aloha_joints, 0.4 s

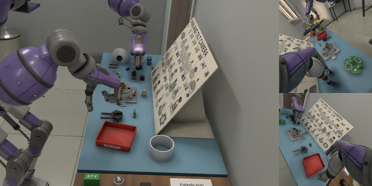R joints 73 50 -20 108 68 -87 -2, 536 -246 153, 0 0 -100, 82 57 -1, 46, tips 15 5 124, 15 88 125, 7 44 74, -10 40 66. L joints 119 50 -101 86 120 -52 -57, 547 165 57, 0 0 -100, -18 98 0, 0, tips 15 -39 124, 16 -55 125, 6 -44 67, -10 -41 59. Torso joints 351. Base. Camera 721 -887 633, -11 83 -55, 98 17 6
[2.079, 0.877, -1.763, 1.509, 2.103, -0.916, -0.996, 0.00, 0.015, -0.039, 0.124, 0.016, -0.055, 0.125, 0.006, -0.044, 0.067, -0.010, -0.041, 0.059, 1.280, 0.871, -0.342, 1.885, 1.193, -1.526, -0.037, 0.48, 0.015, 0.005, 0.124, 0.015, 0.088, 0.125, 0.007, 0.044, 0.074, -0.010, 0.040, 0.066, 0.351, 0.000, 0.000, 0.000]

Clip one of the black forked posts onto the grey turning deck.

[2.201, 0.894, -1.758, 1.548, 2.129, -0.999, -0.923, 0.00, 0.016, -0.046, 0.122, 0.017, -0.049, 0.123, 0.006, -0.045, 0.064, -0.010, -0.041, 0.058, 1.281, 0.871, -0.342, 1.885, 1.193, -1.527, -0.037, 0.48, 0.015, 0.005, 0.124, 0.015, 0.089, 0.125, 0.007, 0.044, 0.074, -0.010, 0.040, 0.066, 0.351, 0.000, 0.000, 0.000]
